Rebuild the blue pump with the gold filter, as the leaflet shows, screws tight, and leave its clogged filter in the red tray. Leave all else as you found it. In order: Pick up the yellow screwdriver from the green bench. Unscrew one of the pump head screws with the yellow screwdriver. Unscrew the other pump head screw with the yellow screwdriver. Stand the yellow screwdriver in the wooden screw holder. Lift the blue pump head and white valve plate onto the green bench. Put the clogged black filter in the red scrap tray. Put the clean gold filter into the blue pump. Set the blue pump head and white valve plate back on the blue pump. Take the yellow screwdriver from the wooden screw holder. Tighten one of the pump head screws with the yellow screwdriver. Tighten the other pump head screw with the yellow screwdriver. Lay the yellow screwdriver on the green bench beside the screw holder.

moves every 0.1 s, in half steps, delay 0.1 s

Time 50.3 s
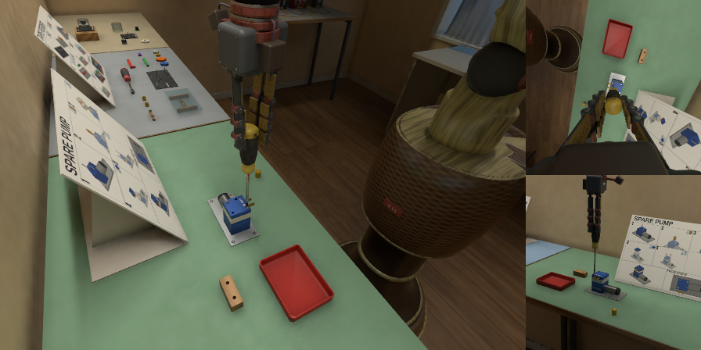C540 R498565354500600500446500416031e589454388

R502492502500424502500
R502486502500476502500
R500484502500544502500
R502488502502596502500
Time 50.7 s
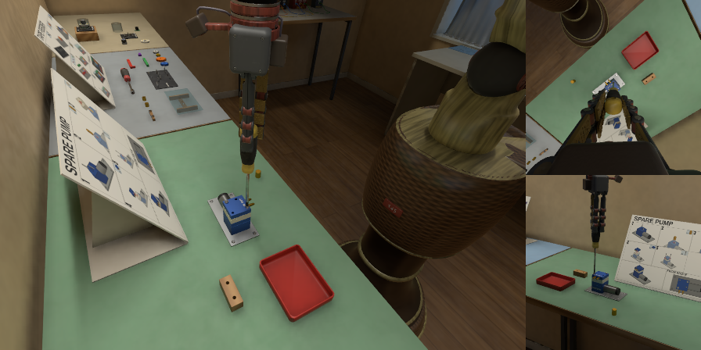C540 R498564354499600500484500401031e590454389

R504494502500624500500
R502496502500628500500
R500498502500628500500
R502498502500628500500
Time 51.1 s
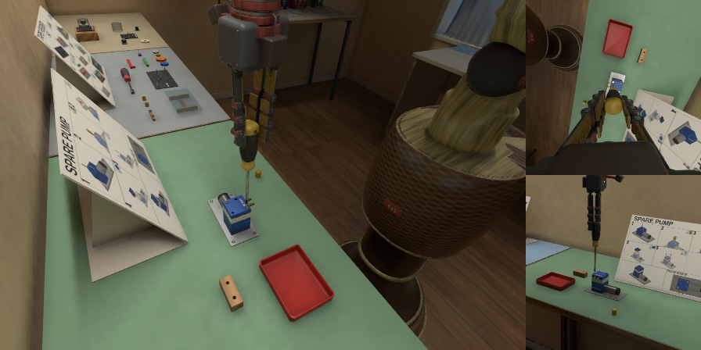C540 R498563354499600501416500446031e589454388

R502496502500630500500
R502496502500630500500
R502496502500628500500
R502498502500628502500
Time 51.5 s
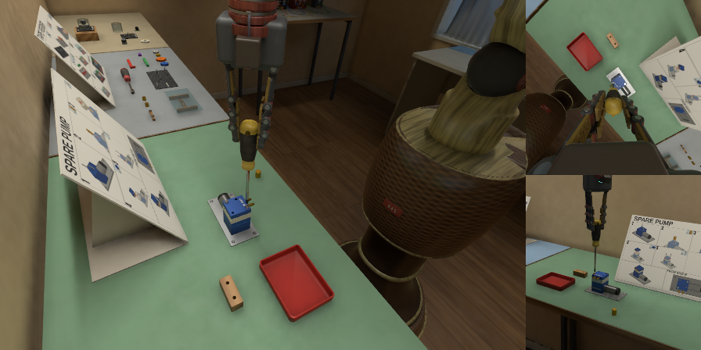C540 R498563354501600501405500532031e589454388

R502496502500630502500
R502496500500630500500
R502496500500628500500
R502496502500628500500
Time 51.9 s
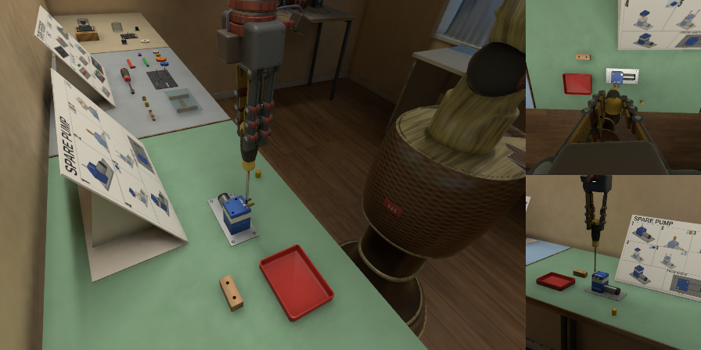C540 R498563354501600500466500594031e588454388

R504496502500630500500
R504496502500630500500
R502496502500628502500
R502496502500628502500
